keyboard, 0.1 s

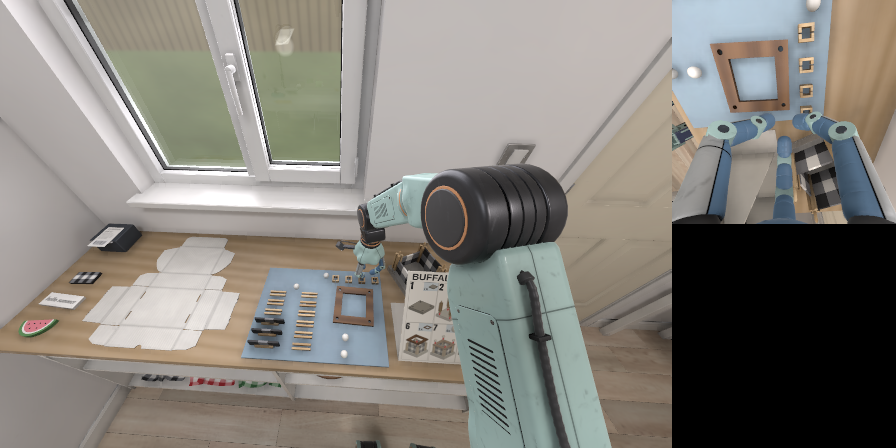R 102 640 445, 1 100 1, 62 -1 78, 24, tips 0 -20 146, 17 10 146, -17 10 146. Base. Camera 790, 0 69 73, 100 0 0

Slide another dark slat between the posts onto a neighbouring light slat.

> a23 f5 s8 q3
